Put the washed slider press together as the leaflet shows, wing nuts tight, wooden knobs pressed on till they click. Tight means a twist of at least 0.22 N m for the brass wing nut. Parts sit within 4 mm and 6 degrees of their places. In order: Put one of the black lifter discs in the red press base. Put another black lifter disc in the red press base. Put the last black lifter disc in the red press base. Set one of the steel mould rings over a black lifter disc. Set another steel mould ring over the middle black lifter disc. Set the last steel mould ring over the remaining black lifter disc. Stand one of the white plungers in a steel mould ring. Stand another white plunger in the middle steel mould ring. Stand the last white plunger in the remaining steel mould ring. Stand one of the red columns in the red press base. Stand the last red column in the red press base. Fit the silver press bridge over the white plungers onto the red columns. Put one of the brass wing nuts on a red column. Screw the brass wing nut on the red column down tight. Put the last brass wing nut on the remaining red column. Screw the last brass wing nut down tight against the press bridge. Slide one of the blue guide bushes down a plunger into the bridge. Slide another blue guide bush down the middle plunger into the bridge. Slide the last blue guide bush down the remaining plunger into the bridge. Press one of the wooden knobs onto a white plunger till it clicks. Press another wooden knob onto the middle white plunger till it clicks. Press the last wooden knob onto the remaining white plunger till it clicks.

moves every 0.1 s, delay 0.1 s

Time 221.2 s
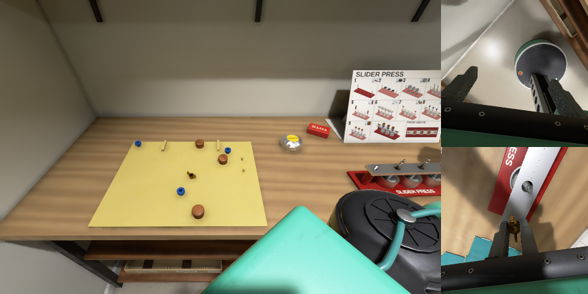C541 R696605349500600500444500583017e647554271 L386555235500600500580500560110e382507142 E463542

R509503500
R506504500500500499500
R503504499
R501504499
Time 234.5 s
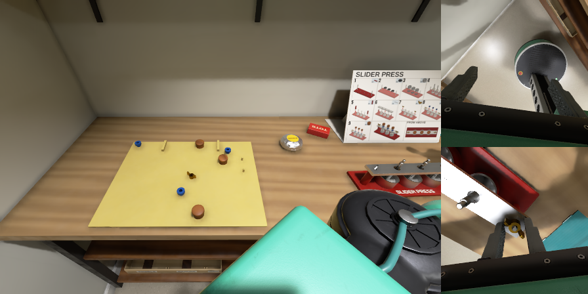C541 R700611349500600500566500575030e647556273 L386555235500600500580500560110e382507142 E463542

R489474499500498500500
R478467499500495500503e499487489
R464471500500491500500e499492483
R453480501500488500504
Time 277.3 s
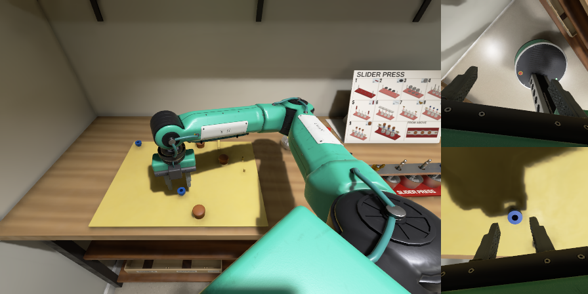C541 R470622337500600500598500521046e557577368 L387555234500600500580500560110e383507141 E463542

R503499500
hold
hold
hold
R500505500
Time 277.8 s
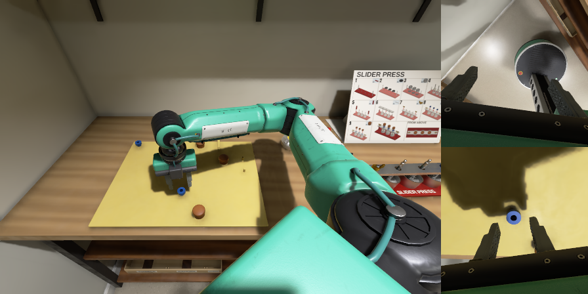C541 R471621337500600500598500521046e557577368 L387555234500600500580500560110e383507141 E463542

R500511500
R500515500
R500516500
R500512500
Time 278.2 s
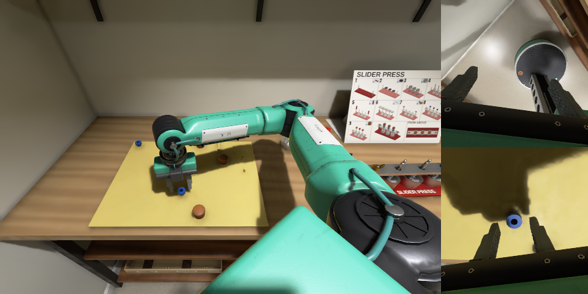C541 R471626337500600500598500521046e557579368 L387555234500600500580500560110e383507141 E463542

R501507500
hold
hold
R501499499500500500468
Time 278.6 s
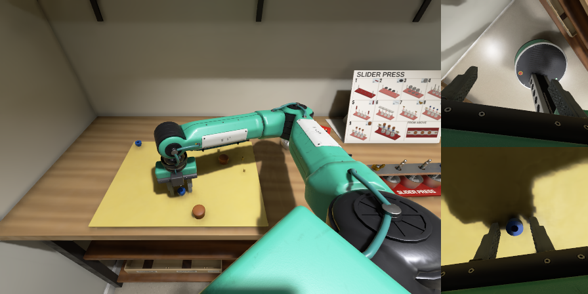C541 R471630338500600500598500521046e558581367 L387555234500600500580500560110e383507141 E463542

hold
hold
hold
hold
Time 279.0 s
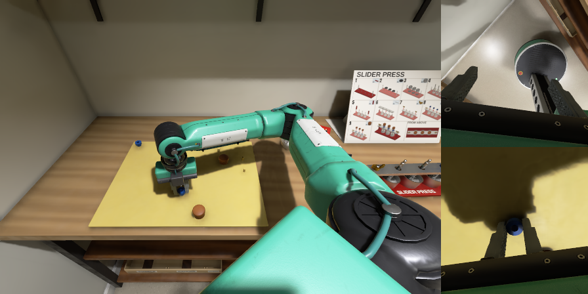C541 R471630337500600500598500521024e558581367 L387555234500600500580500560110e383507141 E463542

hold
R502493500
R505486501
R515478504500501500500
R527472508500502500500
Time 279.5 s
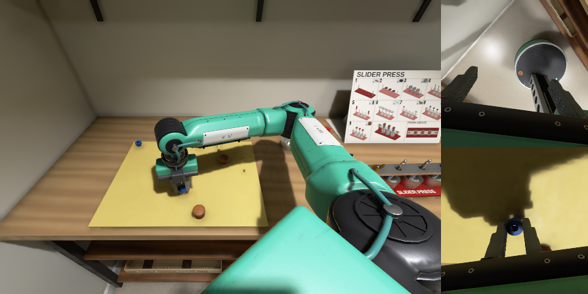C541 R472626338500600500598500520024e558580368 L387555234500600500580500560110e384507141 E463542

R539473512500503500500
R547478514500504500500
R551480514500505499500
R552481513500506499500
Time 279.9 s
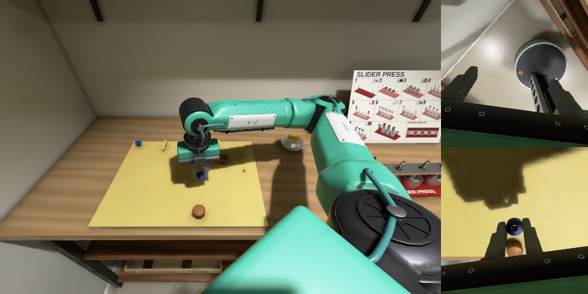C541 R489615343499600500599501515024e575574365 L387555234500600500580500560110e383507141 E463542

R551482513500506499500e554483478
R552483512500506499500e555483473
R553483511500507500500e554485467
R553484510500507500500
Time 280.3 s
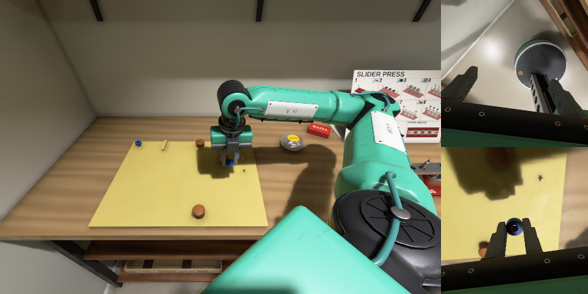C541 R512607349500600500600500506024e600567355 L387555234500600500580500560110e383507141 E463542

R553485510500508499500
R553485509500508499500
R553486508500508500500
R554487507500508500500
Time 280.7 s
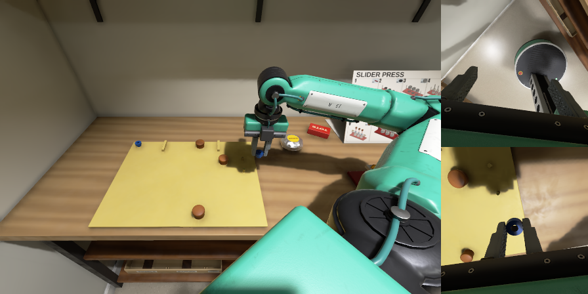C541 R535601353500600500600500494024e622561337 L386555234500600500580500560110e383507142 E463542

R555488506500509499500
R554489506501509499500e529495451
R554490505501509499500e524498452
R555491504500509499500
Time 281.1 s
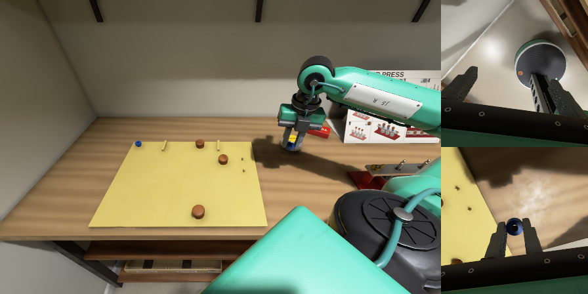C541 R559596356500600500598500481024e637557315 L386555235500600500580500560110e383507142 E463542

R556492503500509499500
R555492502500509500500
R555493501500509500500e510499459
R555495500500508499500e507493461
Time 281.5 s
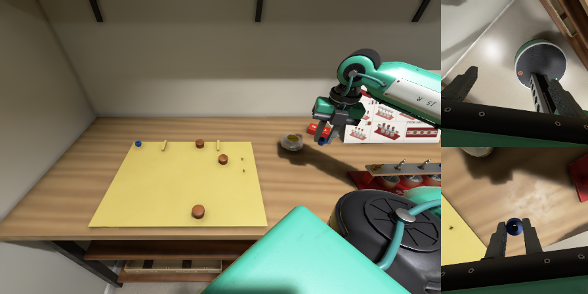C541 R583593358499600500595501467024e645555294 L386555235500600500580500560110e383507142 E463542

R556496499500508499500e504485462
R556495498500509499500e503487464
R555496497501508499500e502495468
R555498497501508499500
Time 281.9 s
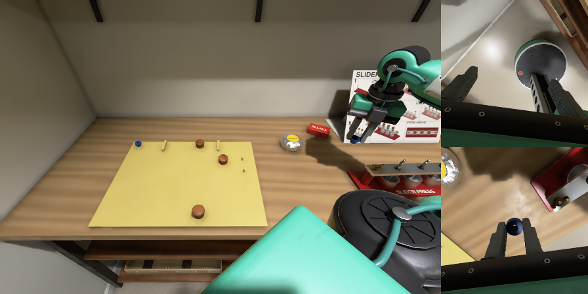C541 R607591357500600500590500455024e647551277 L386555235500600500580500560110e383507142 E463542

R556500496500508500500
R556501495500507500500
R555501494500506499500e500503483
R554501493500506499500
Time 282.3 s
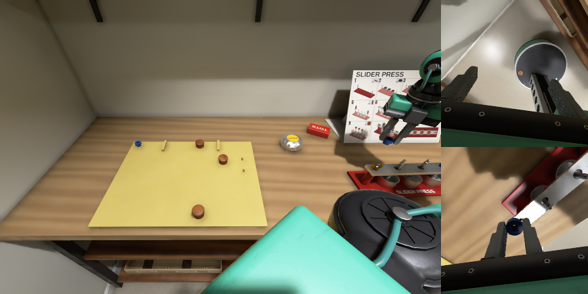C541 R632591356499600500584501446024e647550266 L386555235500600500580500560110e382507142 E463542

R550502493500506499500
R546504493500505499500
R539504494500503499500
R532505494500502499500
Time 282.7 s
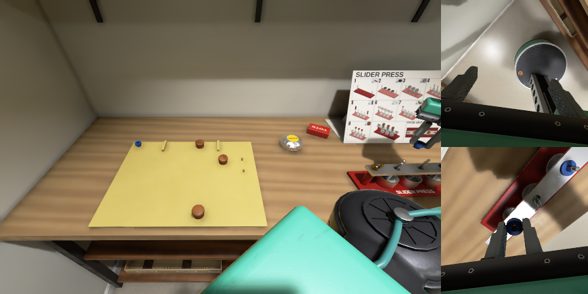C541 R653593353500600500579500439024e647550262 L386555235500600500580500560110e382507142 E463542

R523507495500502499500e500504497
R515507497e501508500
R508505498e500503499
R504504499
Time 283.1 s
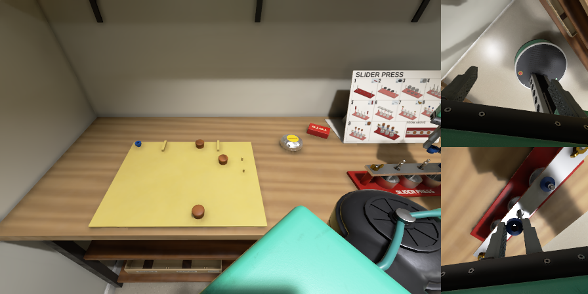C541 R663596351500600500578500438024e647552261 L386555235500600500580500560110e382507142 E463542

hold
hold
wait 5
R498499499
hold
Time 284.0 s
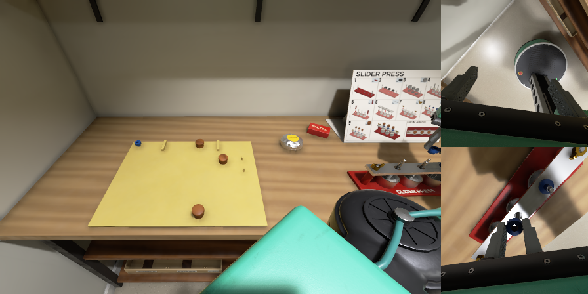C541 R663597351501600500578500438024e647551261 L386554235500600500580500560110e383507142 E463542

hold
hold
R498501493
R497503488
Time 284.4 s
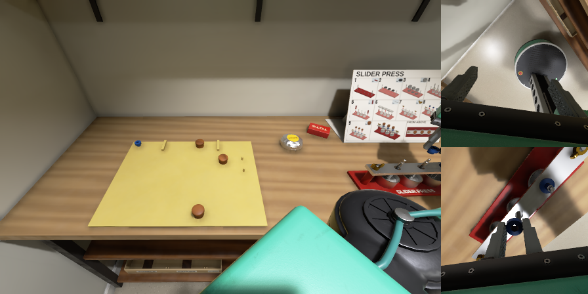C541 R663597351501600500578500438024e647551261 L386554235500600500580500560110e383507142 E463542

R498506489
R499509494500500501500
R500510498
R500510500
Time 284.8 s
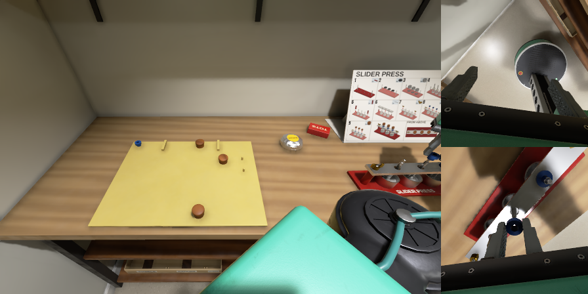C541 R662600347500600500578500438024e647552257 L386554235500600500580500560110e383507142 E463542

R500513500e501509500
R501515499e501510500
R501515499
R500513500
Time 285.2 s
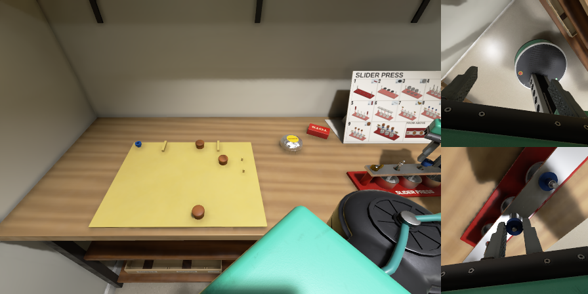C541 R663608347500600500578500438024e647556257 L386555235500600500580500561110e382507142 E463542

R500508500
R500505499
R500505499
R500506499
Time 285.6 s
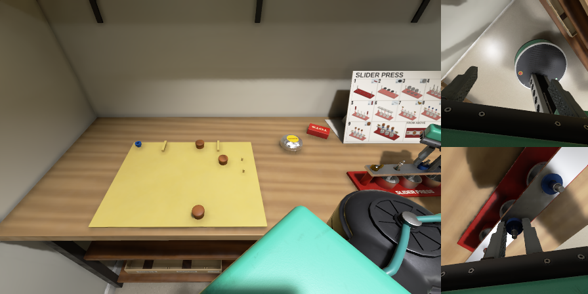C541 R663611348500600500578500438024e647557257 L386555235500600500580500560110e382507142 E463542

hold
hold
hold
R499499499500500500511
hold
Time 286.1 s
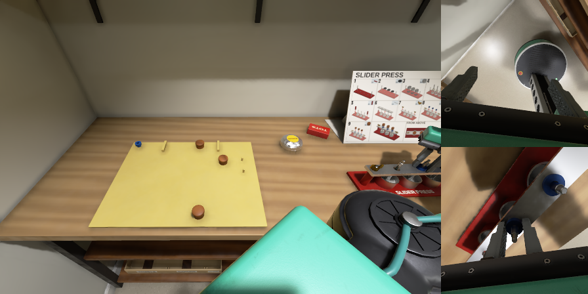C541 R663613348500600500578500438024e647558257 L386555235500600500580500560110e382507142 E463542

hold
hold
R500495499
R500489499
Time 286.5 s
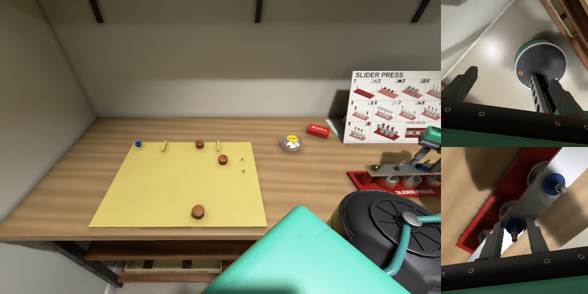C541 R662613347500600500578500438035e647558257 L386555235500600500580500560110e382507142 E463542

R497479500
R493468501e499490500
R483466502e500493503
R471475505500498500500
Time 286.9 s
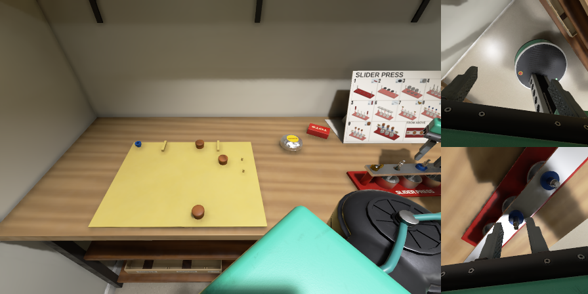C541 R661604348500600500578500438035e647554257 L386555235500600500580500560110e382507142 E463542

R460485508500497500506
R451493509500497500500
R446496510500496500504
R446498510500496500500e501500517
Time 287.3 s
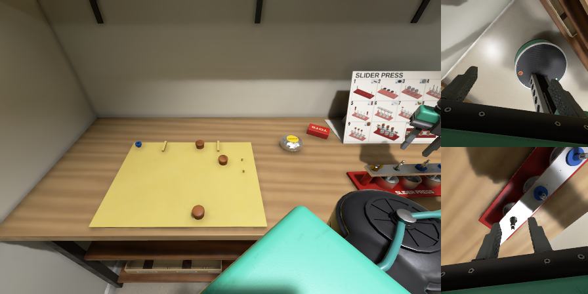C541 R645597351500600500580500440041e647552260 L386556235500600500580500560110e382507142 E463542

R446498510500496501500e501502521
R445498510500495501500e501501524
R446497510500495501500e501500526
R446497509500495501500e500502530
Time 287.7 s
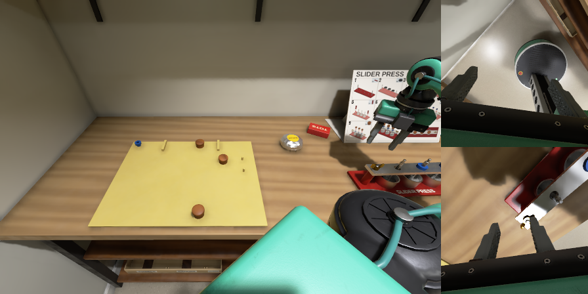C541 R621595356501600500584499446046e647551268 L386554235500600500580500560110e383507142 E463542

R446497509500494501500
R446498510500494501500
R446498510500494500500
R446498510500494500500
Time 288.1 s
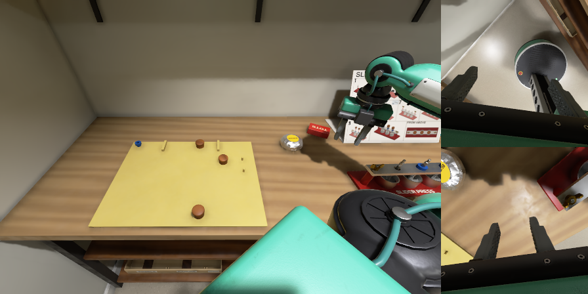C541 R597595361500600500588500453046e646551284 L386555235500600500580500560110e383507142 E463542

R446497509500494501500e488508549
R446497509501493501500
R446498509501493501500
R447499509500493501500
